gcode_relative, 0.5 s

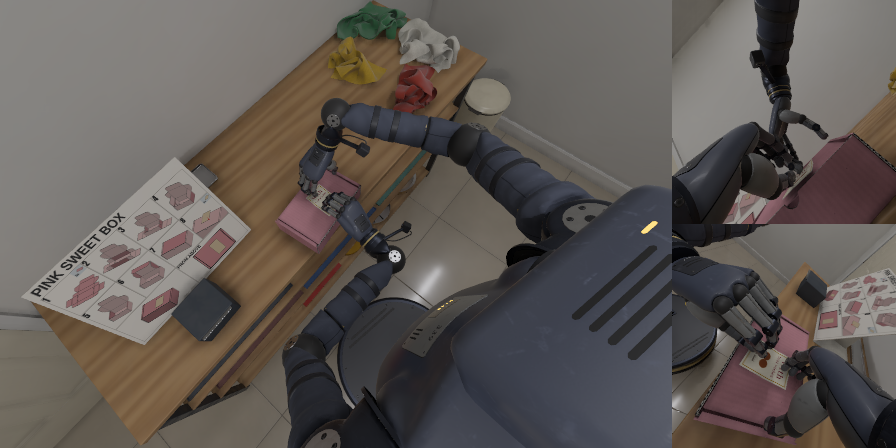R 563 -103 951, 3 -13 -99, -12 98 -13, 70, tips 15 4 124, 21 90 126, 4 90 125, -13 90 122, -28 92 108. L 488 -81 961, 85 17 -50, -52 10 -85, 12, tips 15 -33 124, 21 -60 125, 4 -60 125, -13 -61 122, -28 -63 110. Base. Camera 182 123 1749, 30 -20 -93, -63 -77 -4

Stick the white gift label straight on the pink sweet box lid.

T1 G91 G1 X0.0 Y0.0 Z0.0 A0.0 B0.0 C0.0 S72.3
T2 G91 G1 X4.3 Y-0.8 Z-9.3 A-0.4 B0.4 C0.1 S11.8
